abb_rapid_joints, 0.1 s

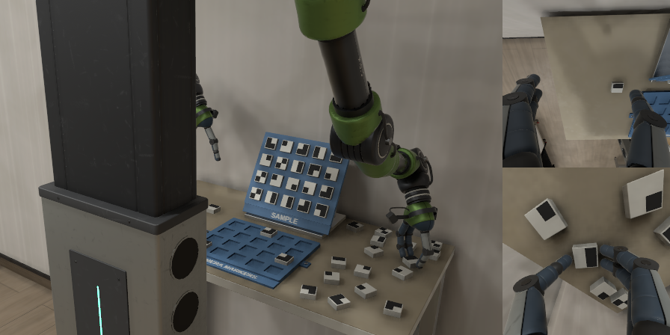R joints 5 28 45 -31 -99 -49, 559 -317 22, 0 0 -100, 68 73 0, 41, tips 0 -30 145, 12 28 147, -12 28 146. L joints 25 36 54 36 -111 65, 614 400 158, -1 0 -100, -13 -99 0, 126, tips 0 75 145, 12 -74 147, -12 -74 147. Torso joints 775. Base. Camera -629 -540 632, 81 49 -32, 52 -85 3
T_ROB_R: MoveAbsJ [4.8,28.0,44.7,-30.8,-98.5,-49.0], vmax, fine, tool0;
T_ROB_R: g_MoveTo 40.7;
T_ROB_R: Set_thumb [0.0,-29.7,145.0];
T_ROB_R: Set_index [11.5,28.1,146.6];
T_ROB_R: Set_middle [-11.5,28.1,146.5];
T_ROB_L: MoveAbsJ [24.7,36.3,54.2,35.6,-110.6,64.8], vmax, fine, tool0;
T_ROB_L: g_MoveTo 126.1;
T_ROB_L: Set_thumb [0.0,75.2,145.4];
T_ROB_L: Set_index [11.5,-74.1,146.5];
T_ROB_L: Set_middle [-11.5,-74.1,146.5];
Set_torso [775.5];
Set_base [0.0,0.0,0.0];

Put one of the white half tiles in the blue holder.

T_ROB_R: MoveAbsJ [4.8,28.2,43.8,-30.7,-97.8,-48.6], vmax, fine, tool0;
T_ROB_R: g_MoveTo 35.9;
T_ROB_R: Set_thumb [0.0,-27.2,145.1];
T_ROB_R: Set_index [11.5,25.8,146.6];
T_ROB_R: Set_middle [-11.5,25.9,146.5];
T_ROB_L: MoveAbsJ [24.8,36.3,54.3,35.6,-110.6,64.9], vmax, fine, tool0;
Set_base [-0.2,0.0,0.0];
